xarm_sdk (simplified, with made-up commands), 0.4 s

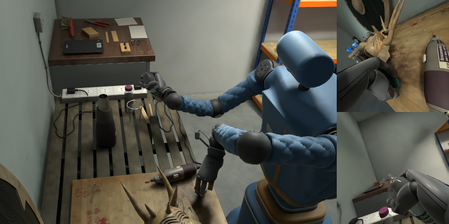R 625 -453 169, 74 -59 -33, -43 -79 43, 10, tips 17 29 121, 25 60 121, 6 50 122, -13 54 118. L 477 82 11, 0 1 -100, -57 -82 -1, 26, tips 17 -24 124, 25 -68 125, 6 -66 125, -14 -43 56. Camera 826 885 961, -20 -79 -58, -98 20 5
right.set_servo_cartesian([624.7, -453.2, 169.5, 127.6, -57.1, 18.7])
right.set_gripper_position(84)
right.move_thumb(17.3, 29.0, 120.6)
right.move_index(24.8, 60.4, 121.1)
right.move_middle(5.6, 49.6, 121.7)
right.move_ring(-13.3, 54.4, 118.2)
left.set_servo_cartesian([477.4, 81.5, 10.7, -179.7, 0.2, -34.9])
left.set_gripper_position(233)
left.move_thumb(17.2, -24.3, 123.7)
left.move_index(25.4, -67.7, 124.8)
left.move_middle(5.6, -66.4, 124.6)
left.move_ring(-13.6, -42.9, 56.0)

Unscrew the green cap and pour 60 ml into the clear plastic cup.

right.set_servo_cartesian([616.2, -468.5, 141.3, 126.7, -43.4, 17.8])
right.set_gripper_position(0)
right.move_thumb(20.1, 55.5, 111.8)
right.move_index(24.8, 53.2, 119.3)
right.move_middle(5.6, 46.1, 120.3)
right.move_ring(-13.2, 50.7, 117.0)
left.set_servo_cartesian([478.1, 83.2, 3.2, -179.7, 0.1, -34.7])
left.set_gripper_position(263)
left.move_thumb(17.2, -23.0, 123.7)
left.move_index(25.5, -69.8, 124.8)
left.move_middle(5.6, -68.6, 124.6)
left.move_ring(-13.4, -42.5, 56.4)
